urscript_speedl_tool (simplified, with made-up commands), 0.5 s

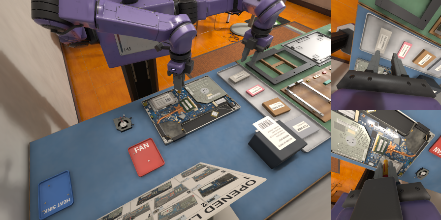R 34 458 486, 0 100 0, -46 0 -89, 16. L 345 468 636, 0 100 0, 64 0 -77, 34. Base. Camera 1390, -3 78 62, 100 4 0

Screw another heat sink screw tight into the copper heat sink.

right: speedl(in_tool([0.000, -0.003, 0.000, 0.01, 0.00, 2.04]), a=5)
right: rq_move(254)
left: speedl(in_tool([0.000, 0.000, 0.000, 0.00, 0.00, 0.00]), a=5)
left: rq_move(162)
set_base([0.000, 0.000, 0.000])
